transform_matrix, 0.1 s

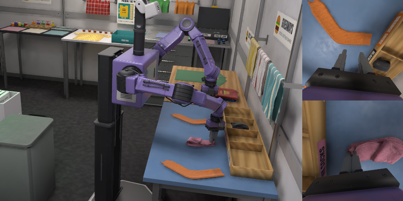R 511 -37 816, -4 -2 -100, -87 -50 4, 5. L 443 196 933, 0 0 -100, 93 37 0, 38. Base. Camera 574 -1768 1709, -22 90 -37, 96 26 6
right matrix: 0.498 -0.866 -0.036 0.511 -0.867 -0.498 -0.020 -0.037 0.000 0.041 -0.999 0.816; gripper: 0.005
left matrix: -0.373 0.928 -0.003 0.443 0.928 0.373 0.004 0.196 0.005 -0.002 -1.000 0.933; gripper: 0.038
base: 0.000 0.000 0.000

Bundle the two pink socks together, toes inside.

right matrix: 0.497 -0.866 -0.044 0.507 -0.868 -0.497 -0.021 -0.041 -0.004 0.049 -0.999 0.814; gripper: 0.000
left matrix: -0.372 0.928 -0.004 0.444 0.928 0.372 0.004 0.196 0.006 -0.002 -1.000 0.932
base: 0.000 0.000 -0.001
